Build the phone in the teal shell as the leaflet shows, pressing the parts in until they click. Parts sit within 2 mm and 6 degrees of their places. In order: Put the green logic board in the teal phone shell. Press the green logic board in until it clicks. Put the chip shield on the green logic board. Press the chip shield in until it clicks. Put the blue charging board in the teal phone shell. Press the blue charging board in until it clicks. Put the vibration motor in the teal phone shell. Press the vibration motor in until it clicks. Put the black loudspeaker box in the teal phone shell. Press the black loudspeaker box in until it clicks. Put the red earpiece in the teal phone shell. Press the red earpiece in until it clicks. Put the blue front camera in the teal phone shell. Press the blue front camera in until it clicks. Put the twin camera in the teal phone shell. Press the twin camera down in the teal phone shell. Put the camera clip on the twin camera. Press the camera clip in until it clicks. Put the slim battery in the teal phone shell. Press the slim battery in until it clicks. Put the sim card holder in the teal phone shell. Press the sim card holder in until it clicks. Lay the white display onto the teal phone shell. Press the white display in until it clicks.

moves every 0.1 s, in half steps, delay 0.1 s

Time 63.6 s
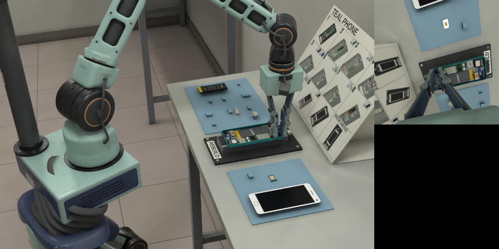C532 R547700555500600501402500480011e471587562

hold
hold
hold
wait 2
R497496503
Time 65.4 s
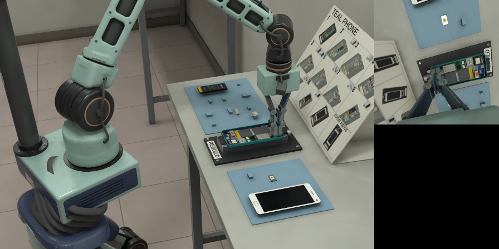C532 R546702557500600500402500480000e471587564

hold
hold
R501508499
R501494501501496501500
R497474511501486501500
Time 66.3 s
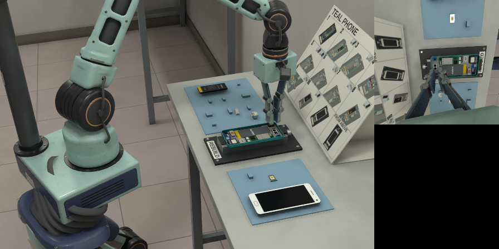C532 R544694566500600500415500447022e466584562

R480502563500428500500
R478508564500428500500
R481512562500428500500
R481516559500428500500
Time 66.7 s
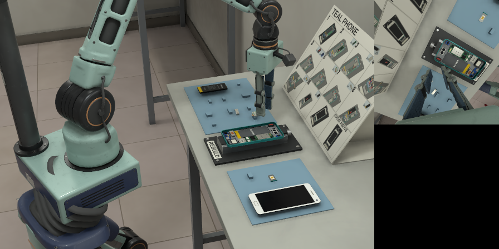C532 R540695578500600500449500414030e464583562

R483522557500428500500
R483526552500430500500
R486528543500434500500
R491526528500448500500
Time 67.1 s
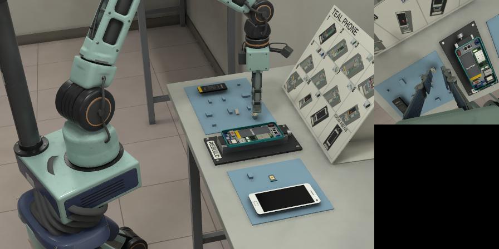C532 R536700589500600500501500400030e465584564

R498518513500468500500
R498510504501484501500
hold
hold
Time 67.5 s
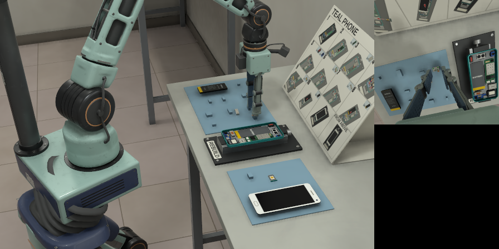C532 R535704592499600500523500403030e467586564

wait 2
R499508501
R500514503
R500516503
R500514500
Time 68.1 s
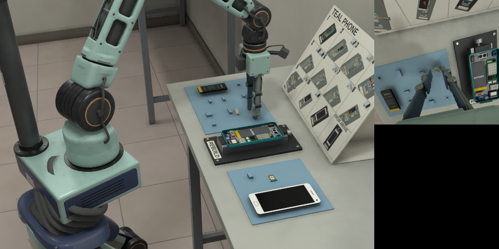C532 R535705593499600500523500403030e468586565

R499512499
hold
R500502500
hold
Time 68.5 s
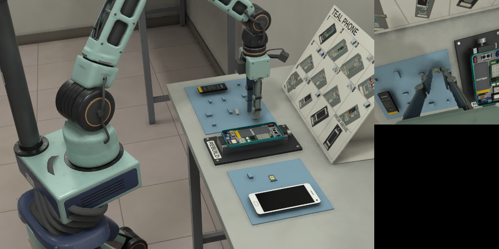C532 R535707593499600500523500403030e468587566

hold
R500500500500500497488
hold
R500500500500500500500
hold
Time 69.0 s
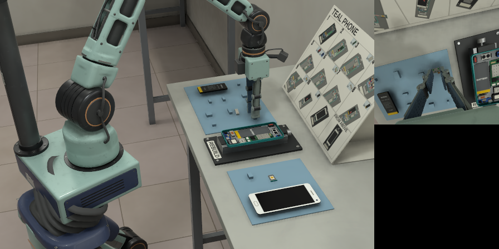C532 R535708592500600500523500403021e468587565

hold
R500500500500500500496
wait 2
R502482496
R505462487
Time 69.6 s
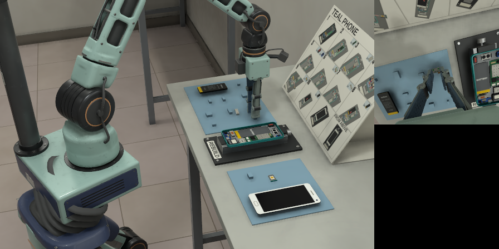C532 R535706592500600500523500403021e468586565

R511450462500502500500
R521450434
R527466415
R529484408500502500500e505494473
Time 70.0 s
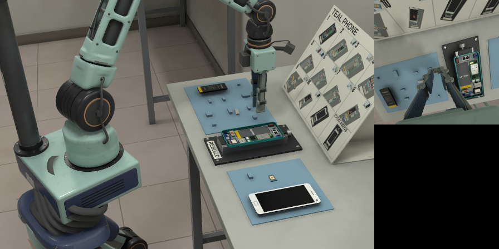C532 R539696580500600500522500402021e466582558

R530500412
R525508422
R519514444
R510514469497502500500
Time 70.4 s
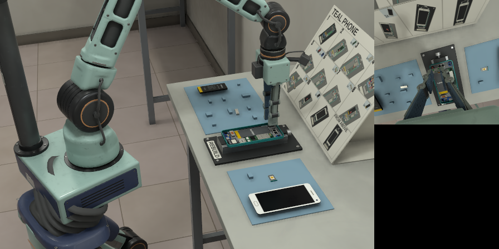C532 R544698563500600501521501402021e469583553

R503508489
hold
hold
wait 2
R500506500
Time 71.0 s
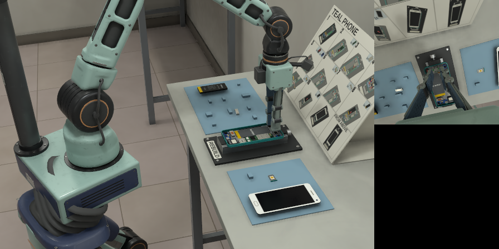C532 R545699562500600500520500402021e469583554

R500510500
R500512500
R500508500
R500504500
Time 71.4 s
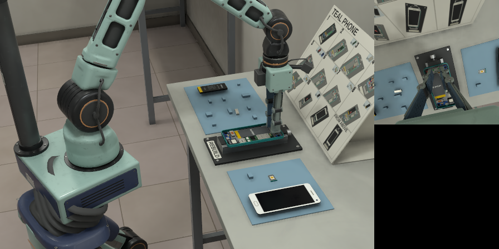C532 R545701562500600500520500402021e470584554

R500502500
hold
R500500500500500500510
R500500500501500499506
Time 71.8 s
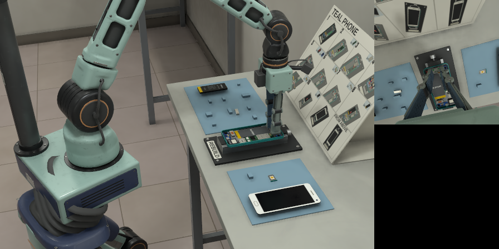C532 R545701562500600500520500402022e471584554

hold
hold
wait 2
R501494499
R501490499
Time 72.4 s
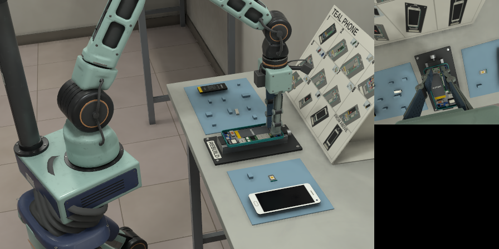C532 R545701562501600500520500402027e470584554

R503494500
R503504500500498503473
hold
R501504501500500500500
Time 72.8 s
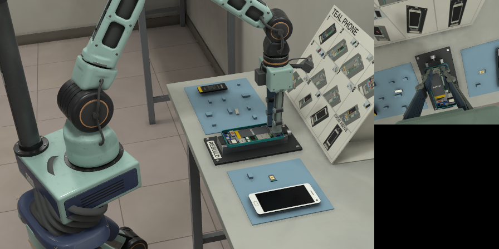C532 R545700561500600500521500402025e471584554

R500504503
R500510500
R500510500
R500508500
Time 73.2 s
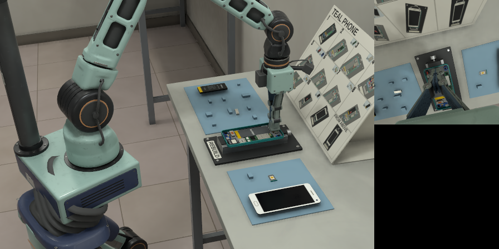C532 R545702562500600500521500402000e471584554

R500508500
hold
hold
R498490504
R493472512500502500530
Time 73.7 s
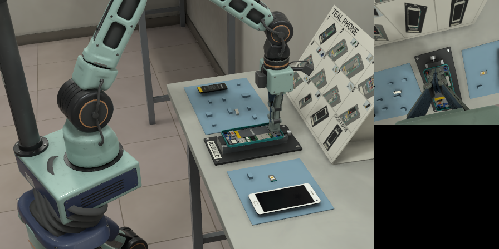C532 R545702562500600500521500402000e471584554

R476464542500504500500
R458470569500506500500
R450488585500506500500
R450502587500506500500
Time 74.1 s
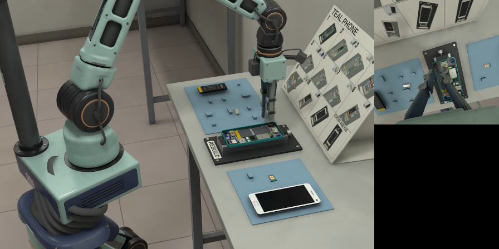C532 R539695573500600500518500402030e463581556

R450512587500506500500
R450520585501504501500
R455528581501504501500
R462530568500506500500
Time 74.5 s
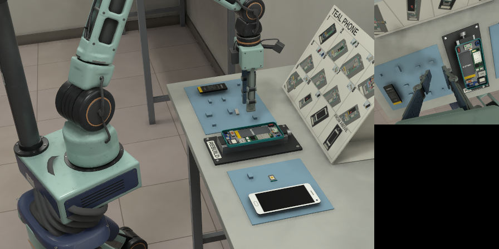C532 R528699592500600500514500401036e460582562

R473530547
R486524524501502501500
R496512507
hold
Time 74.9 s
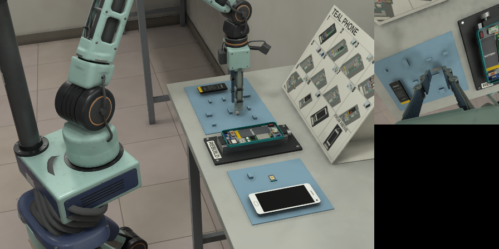C532 R523704600500600500511500401036e460583566

R500500500
hold
hold
R501512499
R503522497
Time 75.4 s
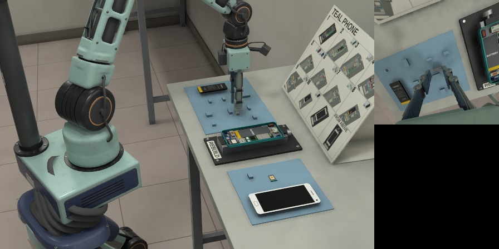C532 R523705600500600500511500401036e461584567

R501524499
R500516500
R500510500
R500506500
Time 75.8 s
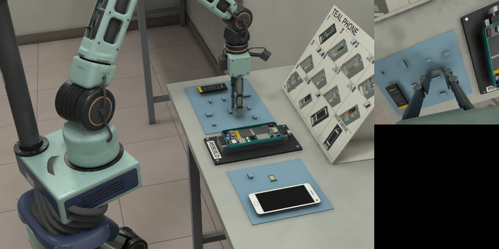C532 R523709600500600500511500401036e462585568

hold
hold
hold
R499500499500500500488
hold
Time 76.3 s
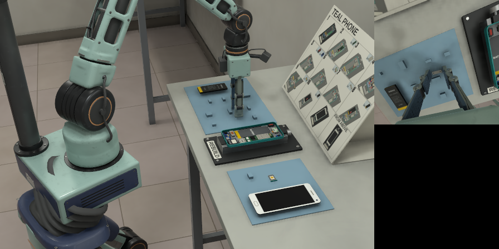C532 R523709600500600500511500401036e462585568

hold
hold
hold
R501500501500500500496
hold
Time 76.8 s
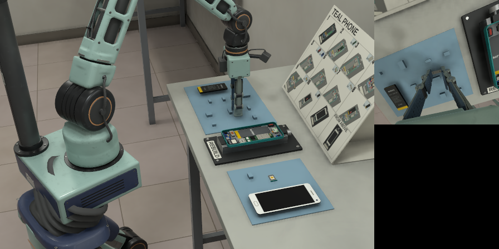C532 R523709600500600500511500401027e462585568

R500500500
hold
R502490496
R503472494500498500500
R514456476500496500500
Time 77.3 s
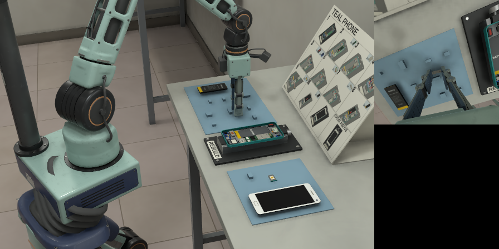C532 R524709600500600500511500401027e462585567

R528446451500496500500
R542454431500496500500
R549466418500494500500
R550482415499494501500
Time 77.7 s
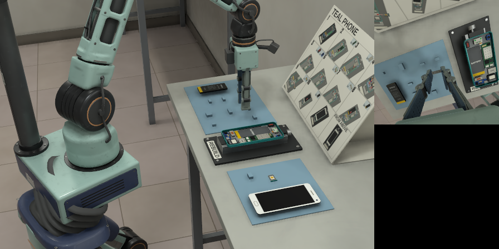C532 R530698588500600501515501401027e462581559

R552492413499494499500
R551500414499494499500
R548506422499496499500
R536512439499496499500
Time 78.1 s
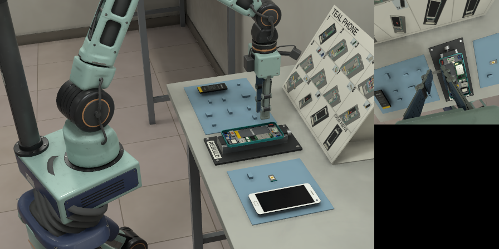C532 R540696571500600501519501402027e466582555

R524514461
R512512481
hold
hold
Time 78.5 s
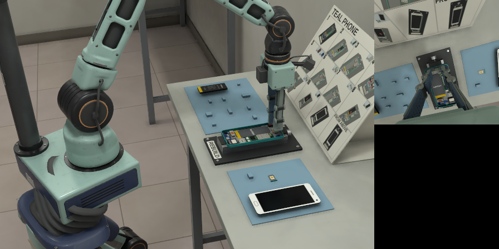C532 R546699562500600500520500402027e471584553

hold
R500500500
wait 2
R500502500
R500506500
R499508499
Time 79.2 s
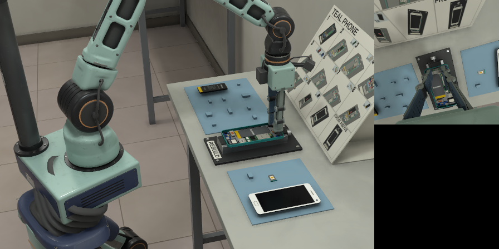C532 R546699562501600500520500402027e471584553

R500506500500498500500
R500502500
hold
R500500500
